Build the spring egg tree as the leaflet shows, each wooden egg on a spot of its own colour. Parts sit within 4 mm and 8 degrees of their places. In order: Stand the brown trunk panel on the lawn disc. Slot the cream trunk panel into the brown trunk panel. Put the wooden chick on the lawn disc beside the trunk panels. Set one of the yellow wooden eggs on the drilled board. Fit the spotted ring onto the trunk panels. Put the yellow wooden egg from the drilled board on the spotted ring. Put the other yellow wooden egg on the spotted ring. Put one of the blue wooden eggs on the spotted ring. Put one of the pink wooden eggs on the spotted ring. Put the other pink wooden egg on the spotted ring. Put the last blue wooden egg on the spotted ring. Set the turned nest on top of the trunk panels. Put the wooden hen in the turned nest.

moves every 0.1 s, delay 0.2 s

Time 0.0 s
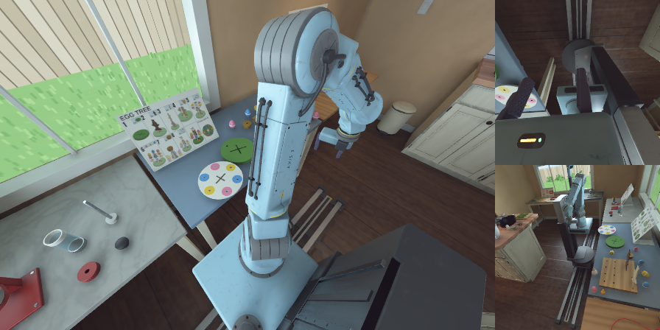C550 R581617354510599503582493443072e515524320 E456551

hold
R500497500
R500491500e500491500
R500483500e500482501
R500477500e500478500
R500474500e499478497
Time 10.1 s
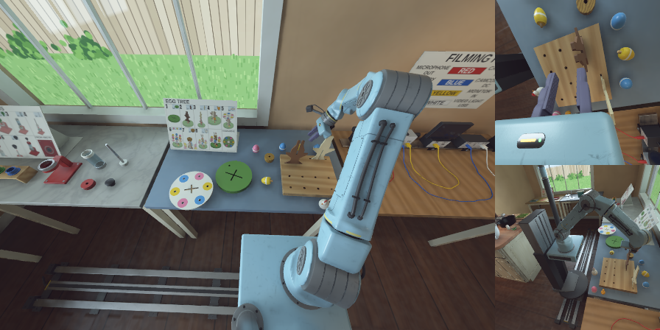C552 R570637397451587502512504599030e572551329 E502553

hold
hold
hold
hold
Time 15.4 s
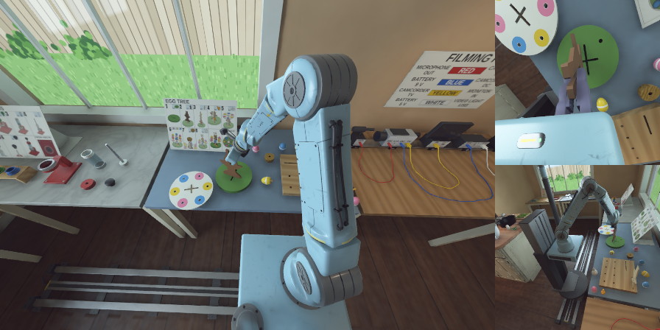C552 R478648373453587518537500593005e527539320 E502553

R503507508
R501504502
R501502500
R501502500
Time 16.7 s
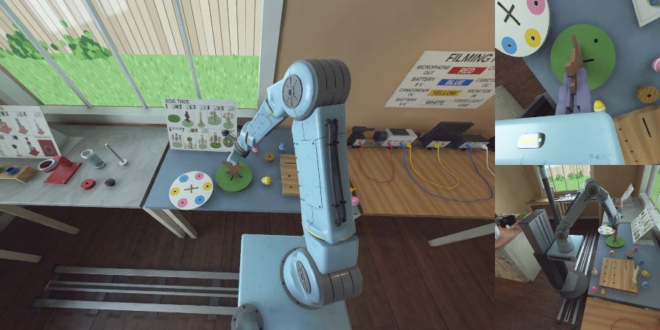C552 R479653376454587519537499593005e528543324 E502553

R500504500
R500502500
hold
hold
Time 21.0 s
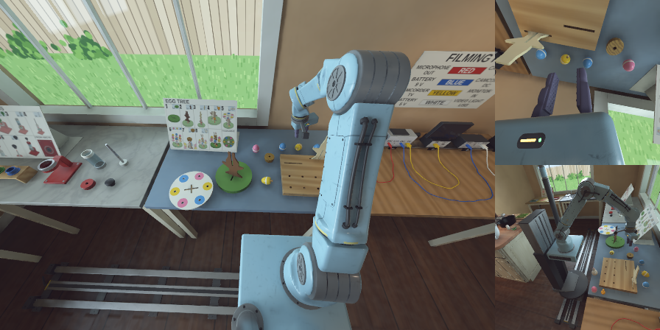C552 R557634392518598504407518468030e548539321 E502553

R534502507491473491500
R534502506490473491500
R533502507490474492500
R533503507489475492500
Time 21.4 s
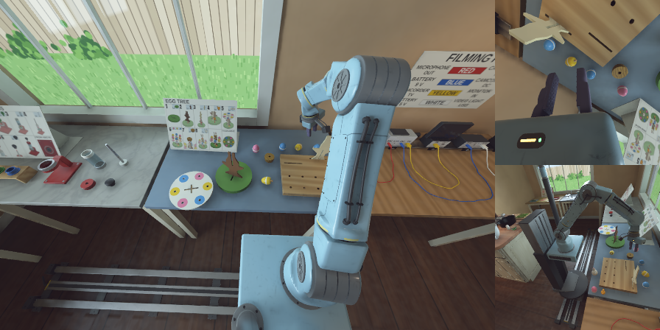C552 R572634395530595501431523431030e553542325 E502553

R533504506488475492500
R533504507487475492500
R531505507487476493500
R525507505488480494500
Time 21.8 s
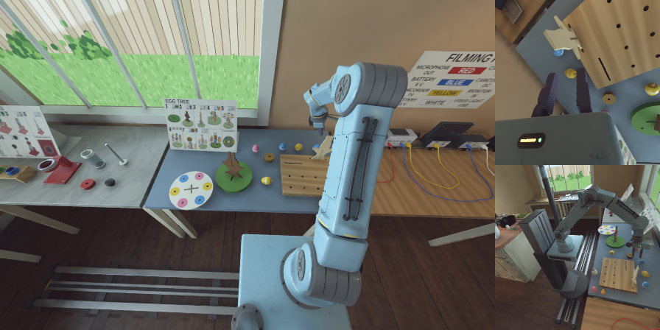C552 R587636398541591499466514407030e558546329 E502553

R519508504491485495500
R510506502495492497500
hold
R500499500
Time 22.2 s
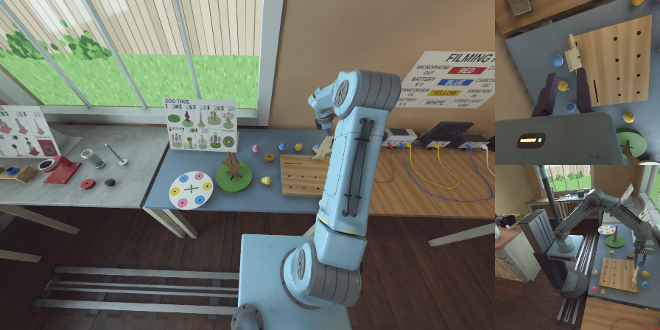C552 R597639400550587496493500400030e561552333 E502553

hold
hold
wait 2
R500513501500499500500
R501526502
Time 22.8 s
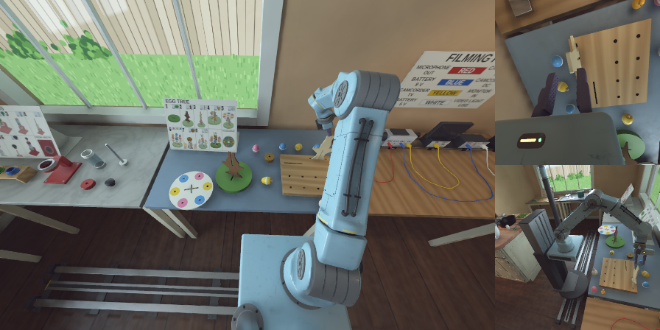C552 R598639400550587496493500400030e561552334 E502553

R501530502
R501527502501500500500
R501521502
R500517503
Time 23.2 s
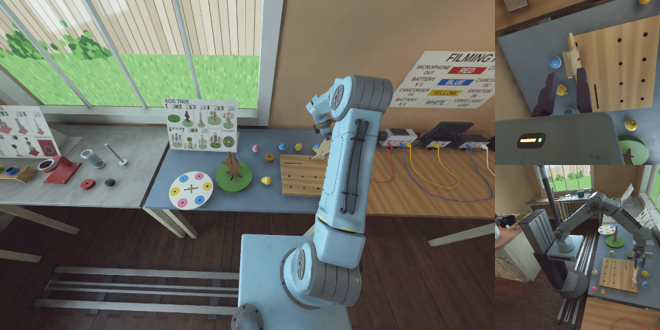C552 R598648401550587497494500400030e562556337 E502553

R500514503
R500513503
R500508502
hold
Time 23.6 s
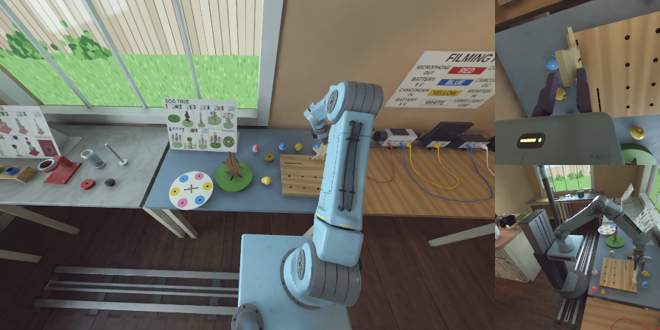C552 R598656402550587497494501400030e562561341 E502553

hold
R500500500500500501470
hold
R501500500500500500500
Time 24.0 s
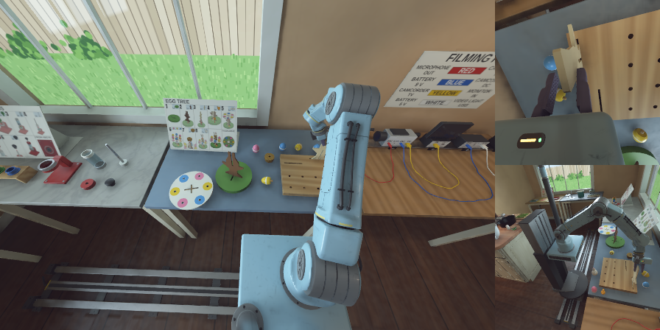C552 R598658402550587498494501400030e562562342 E502553

R500500500
hold
hold
hold
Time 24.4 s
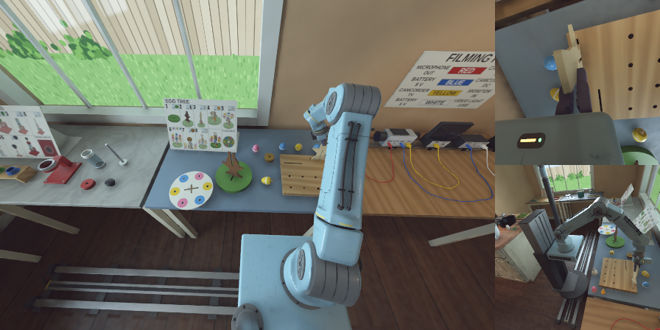C552 R598658402550587498494501400005e562562341 E502553

hold
R500487500e503493495
R498474499500499500500e502485489
R489466497500495500500
R476466494499491500500
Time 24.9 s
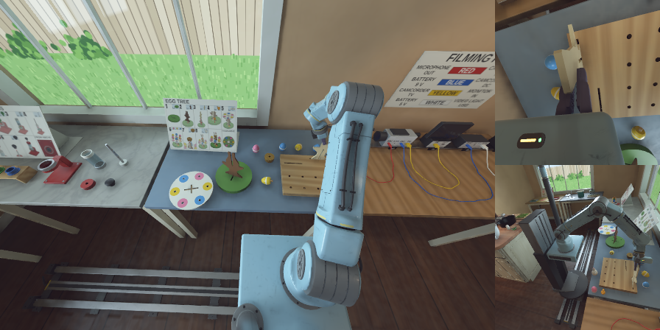C552 R598654402550587498494501400005e563561340 E502553

R466467492499488500500
R460468490499486500500
R456471489499486500500
R455473489499486500500
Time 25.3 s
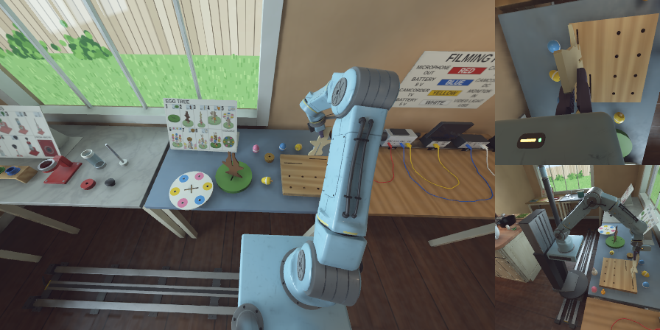C552 R586640399549587505509500400005e558550332 E502553

R454475489500486500500
R453477488500486500500
R451477488500485500500
R450478488500485500500
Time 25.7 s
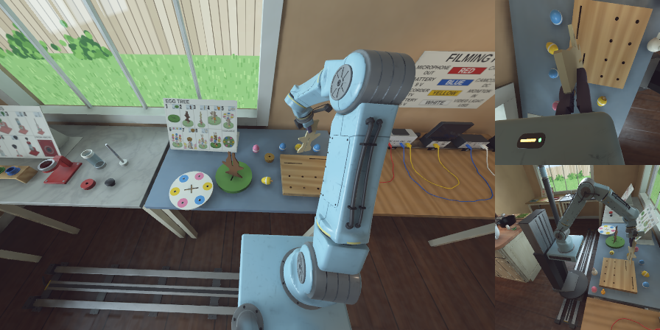C552 R566628394548587515531500405005e550539321 E502553

R450479488501485501500
R450481488501486501500
R451482488500486501500
R450482488500485501500
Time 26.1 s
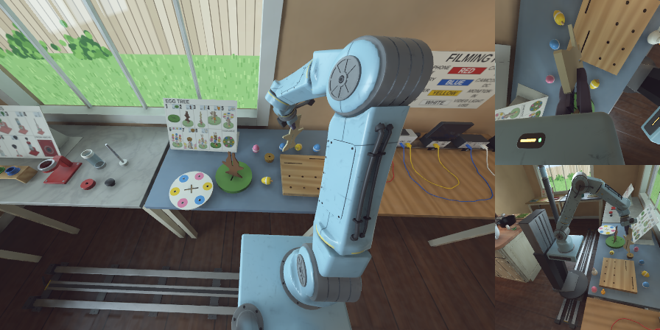C552 R544618389542587527552501415005e543531311 E502553

R449482487501485501500
R448483487501485500500
R448484487500485500500
R449485488500486500500
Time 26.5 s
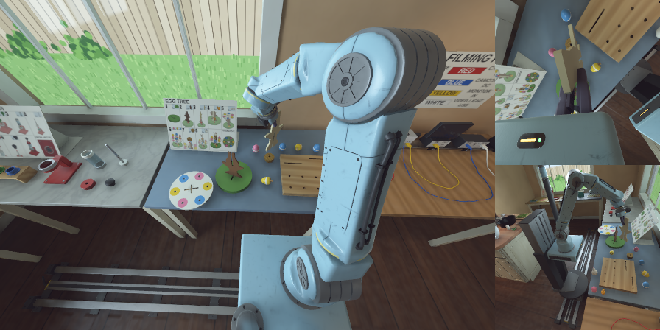C552 R522610383534587536570502429005e537527303 E502553

R449486487500486500500
R448488487500486500500
R447489487499486500500
R450492487499486499500
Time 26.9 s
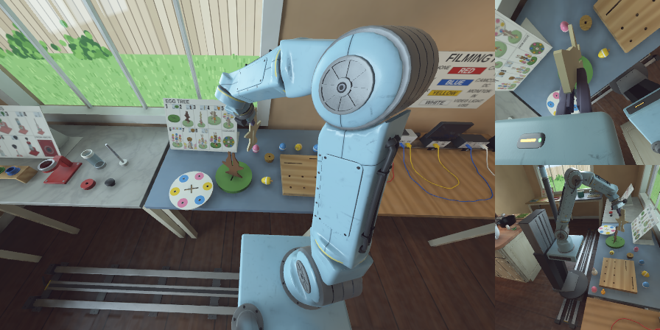C552 R499604378526586543584502446005e532526298 E502553

R461500490500489499500
R478508494500494500500
R490508497
R497503499
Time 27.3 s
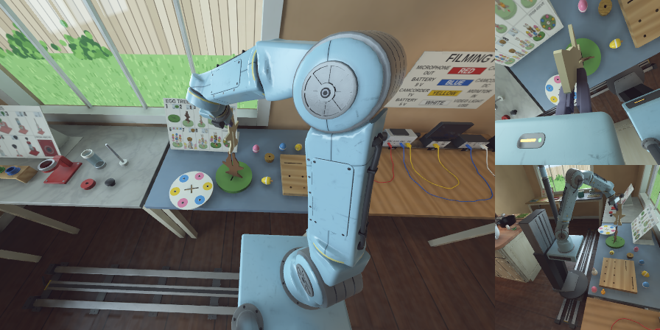C552 R480602373519586547592500462005e527527299 E502553

hold
hold
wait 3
R500505499500499500500
R500510498
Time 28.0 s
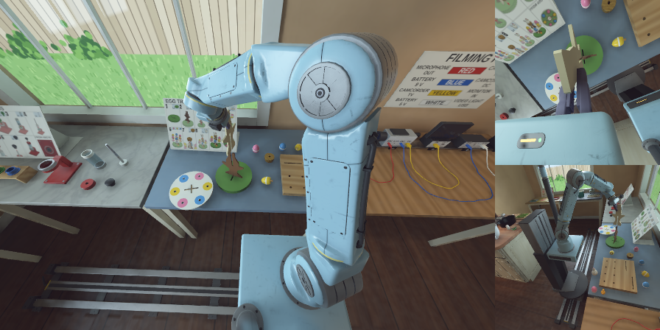C552 R478604372518587546593500463005e525528300 E502553

R500511499
R500509500
R500505500
hold
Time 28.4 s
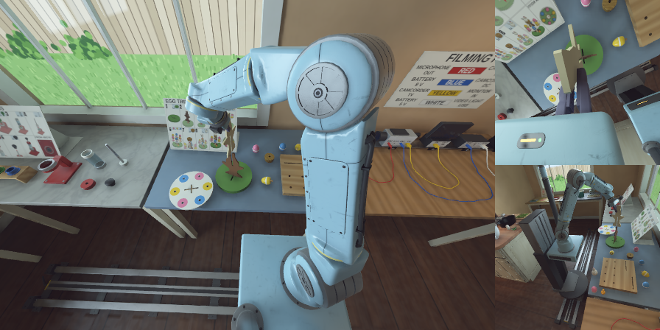C552 R478607372518587547593500463005e525528300 E502553

hold
R500514500e500504508
R500529500
R500536501
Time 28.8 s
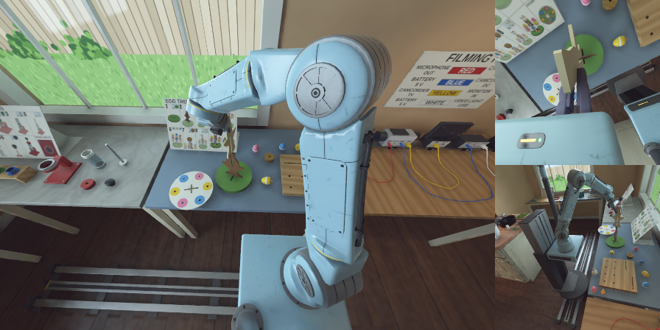C552 R478608372518587547593500464005e525528301 E502553

R499536500
R500534499
R500529500
R500522500
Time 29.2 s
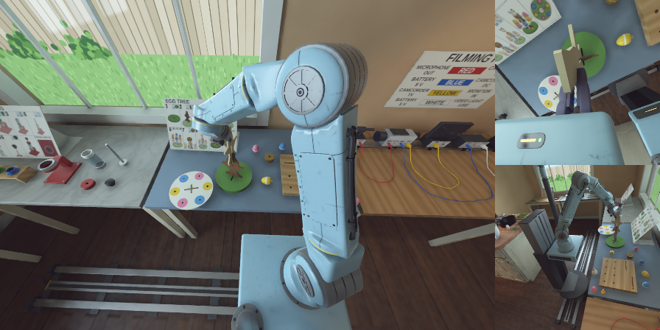C552 R478623372518587546593500463005e522532308 E502553

R499514500
R500506499
hold
hold
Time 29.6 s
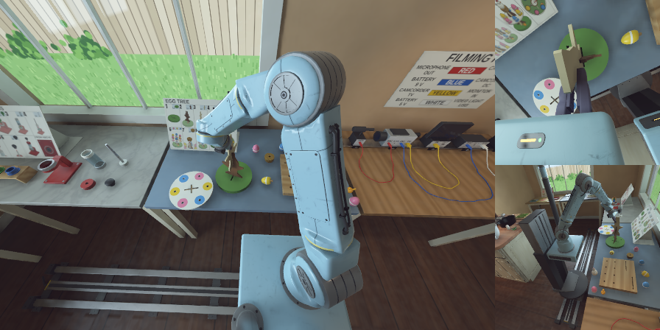C552 R478633372518587546593500463005e519536312 E502553

hold
R500512501
R500524501
R499531501
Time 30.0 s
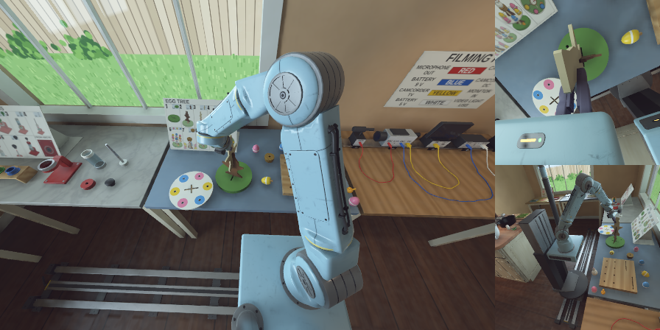C552 R478633372518587546593500463005e519536312 E502553

R499531500
R499527499500500499500
R499521500
R500511500
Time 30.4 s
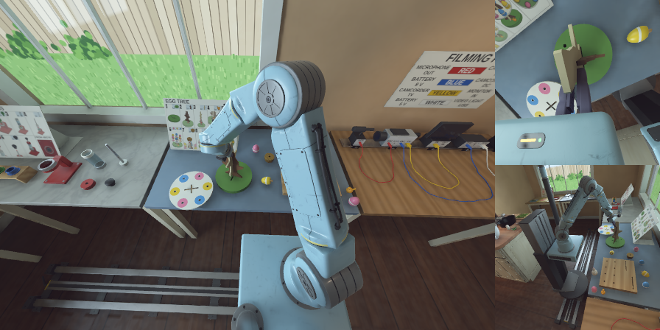C552 R478646372518587546593500463005e514542318 E502553

hold
hold
hold
hold
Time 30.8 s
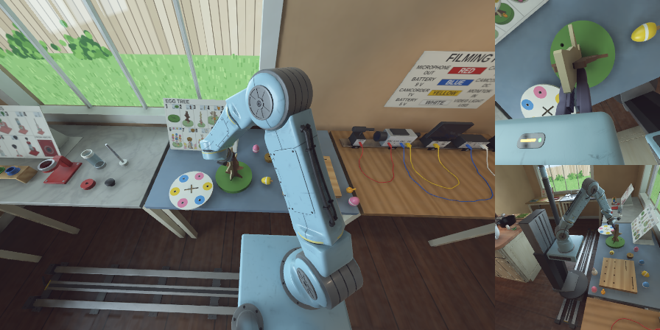C552 R477651372519587546593500463005e511545320 E502553

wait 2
R500502499
R500504498
R500504499500500501500
R500503500
R500502500
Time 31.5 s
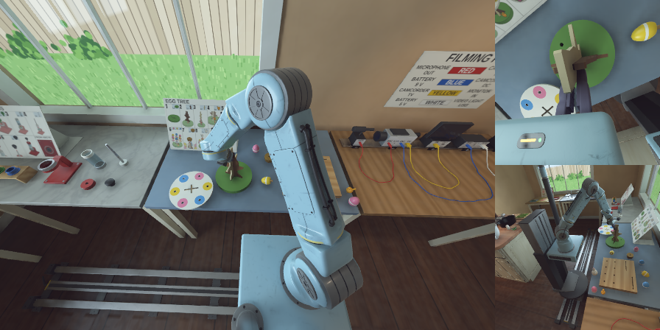C552 R477652372519587546593500463005e511545320 E502553

R500502500
R500503500
R500503500
hold
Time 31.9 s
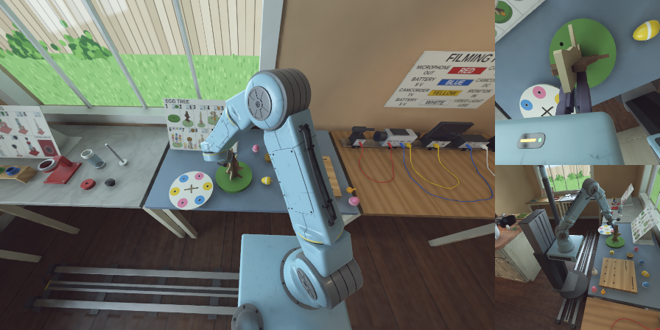C552 R477653372518587546593500463005e511545321 E502553

hold
R500501500
R499500500
hold
R500500500500499500500
R501501500
R502501500500500500500
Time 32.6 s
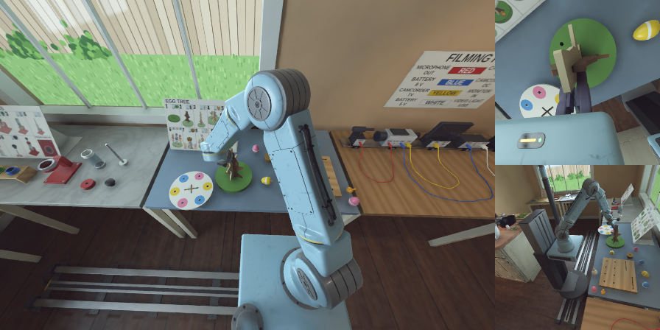C552 R477653372518587546593500463005e511545321 E502553

R502501499
R503501499
hold
hold
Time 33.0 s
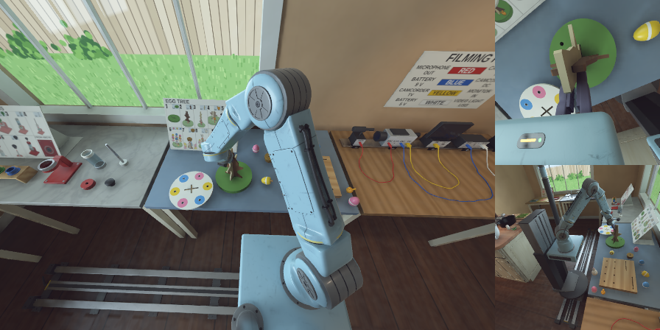C552 R478653372517587547593501464005e511545320 E502553

R500501501
R499502501
hold
hold
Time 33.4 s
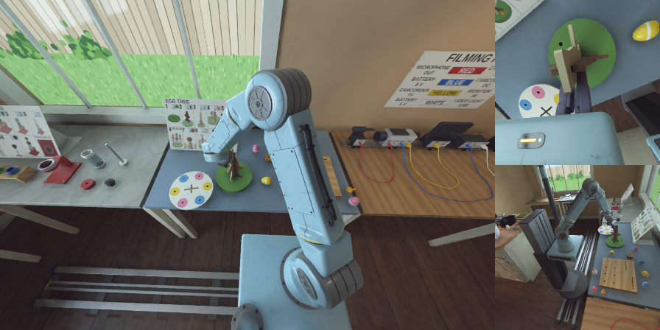C552 R478654372518587547593501464005e511545321 E502553

hold
R499503500
R499506500
R499507500
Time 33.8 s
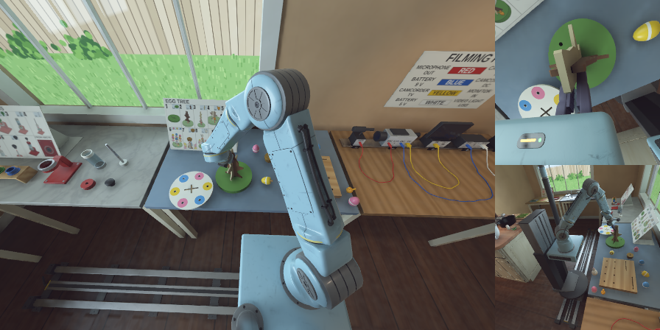C552 R478654372518587547593500464005e511546321 E502553

R500507500
hold
hold
hold
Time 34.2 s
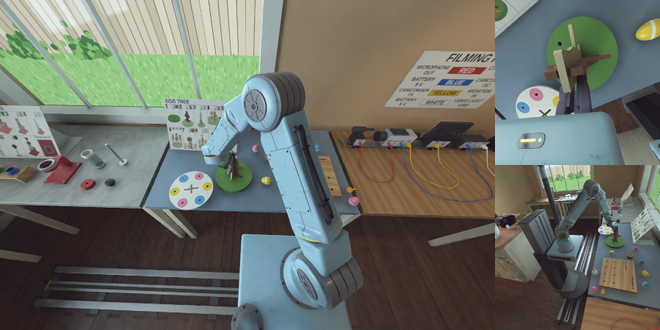C552 R478657372518587547593500464005e509547322 E502553

R499501500500500500524
hold
R500500500
hold
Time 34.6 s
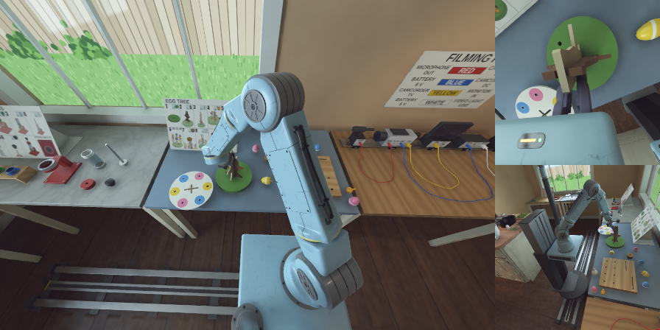C552 R477657372518587547593500464013e509548322 E502553

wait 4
R501500500
R502498499
R502489499
R501478499
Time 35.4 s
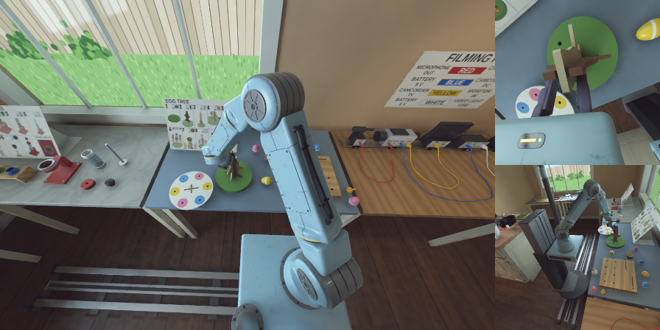C552 R478657372518587547593500464030e509548322 E502553

R500472500
R500473500
R498474496e511487489
R496476490
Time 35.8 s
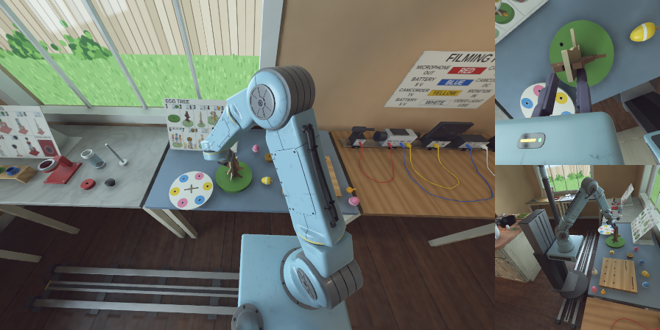C552 R478649371518587547593500464030e512543318 E502553

R495483485
R494491483
R495496489
R498499496
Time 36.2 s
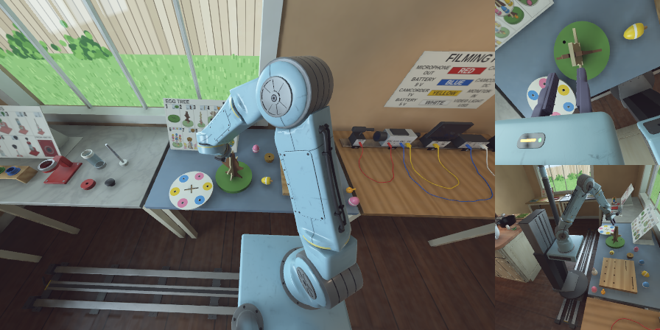C552 R477639367518587547593500464030e516537313 E502553

hold
hold
B500501500
B500506500
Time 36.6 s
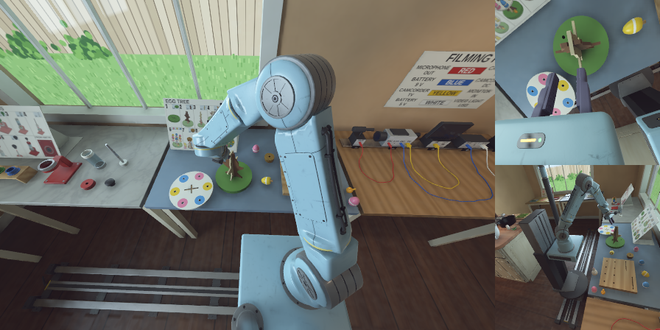C552 R475638364518587547593500464030e515536311 E502553

B500514500
B500524500
B500534500
B500543500
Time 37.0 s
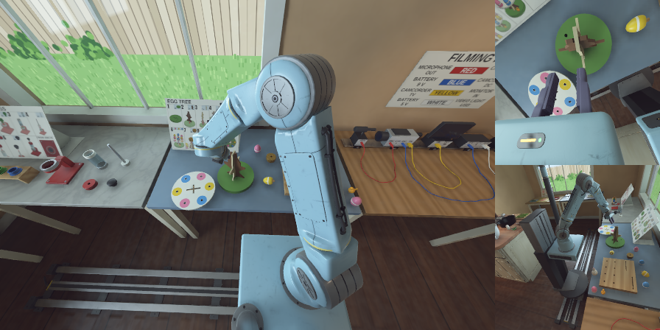C552 R475638365518587547593500464030e516536311 E502553

B500550500
B500555500
B500560499
B500563499
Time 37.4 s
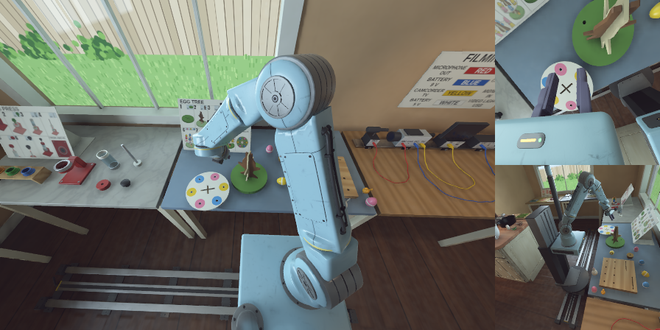C552 R475638365518587547593500464030e518536311 E502553

B499564500
B499565500
B500563500
B500559500
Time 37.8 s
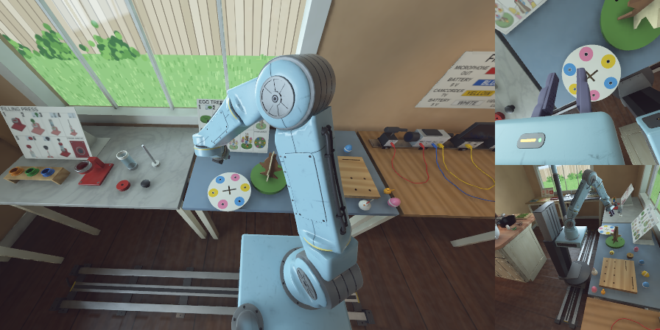C552 R475638365518587547593500464030e519537311 E502553

B500553500
B500548500
B500539500
B500532499
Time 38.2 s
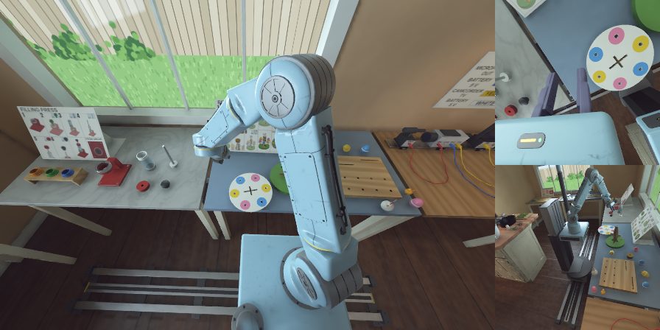C552 R476638365518587547593500464030e518536311 E502553

B499521500
B500512500
hold
hold
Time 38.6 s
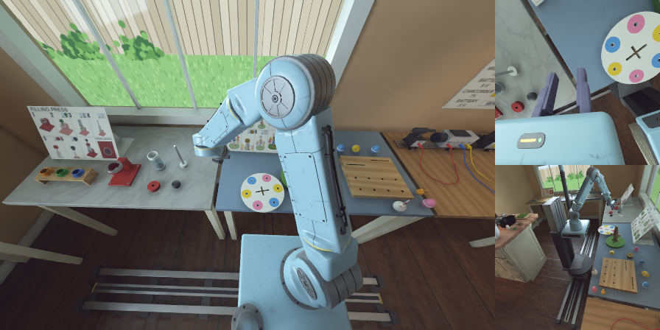C552 R476638365518587547593500464030e516536311 E502553

hold
hold
hold
R515490499500503500500
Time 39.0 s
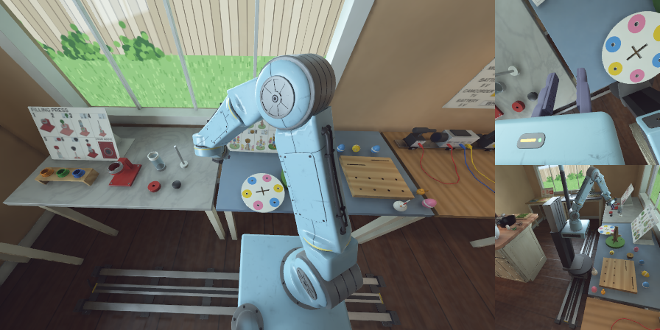C552 R475638365518587547593500464030e515536311 E502553

R532481498501506499511
R544480497502508499500
R548485496501509499500
R552489496501509498500
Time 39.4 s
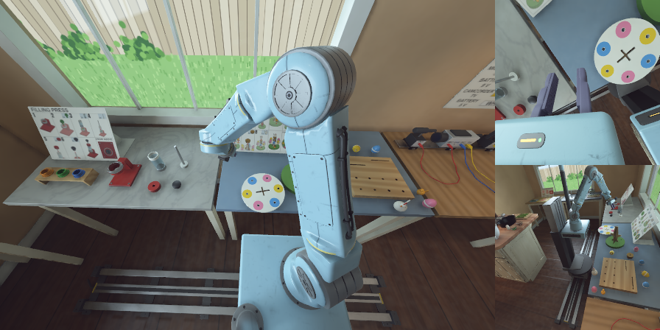C552 R485633364521586547591500458034e519533308 E502553

R553492496501509498500
R554495496500509498500
R553497496500509498500
R554499496500510498500
